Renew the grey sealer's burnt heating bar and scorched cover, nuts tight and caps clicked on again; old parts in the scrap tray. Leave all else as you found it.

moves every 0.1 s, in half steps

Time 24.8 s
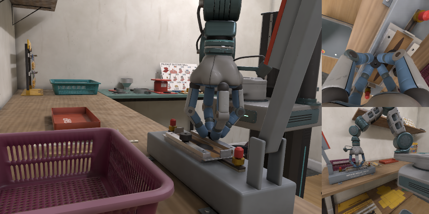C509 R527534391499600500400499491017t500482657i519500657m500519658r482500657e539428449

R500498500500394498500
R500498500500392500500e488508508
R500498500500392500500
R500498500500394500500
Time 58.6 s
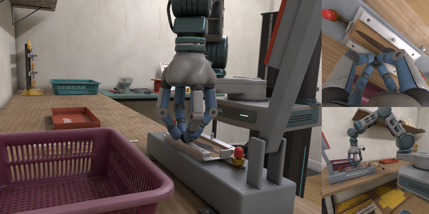C509 R512534385500600500524500403017t500483657i519500657m500520657r482500657e530435446

R500498498500392500500
R500498498500392500500
R502498498500392500500
R502498498500392500500e495510505
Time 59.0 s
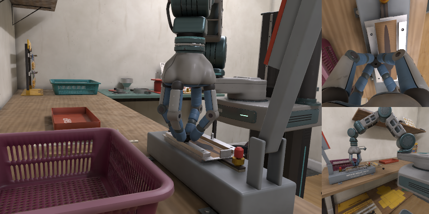C509 R512534384500600500591500459017t500483657i519500657m500520657r482500657e529436446

R502498498500392500500
R502498500500392500500
R502498500500392500500
R502498500500392500500
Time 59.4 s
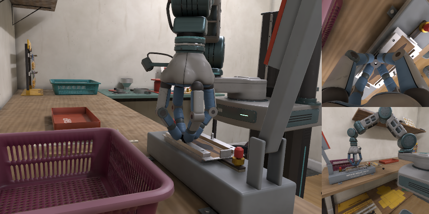C509 R512534384500600500593500538017t500483657i519500657m500520657r482500658e528437447

R502498500500392500500
R502498500500398500500
R502498502500436500500
R502498502500476500500
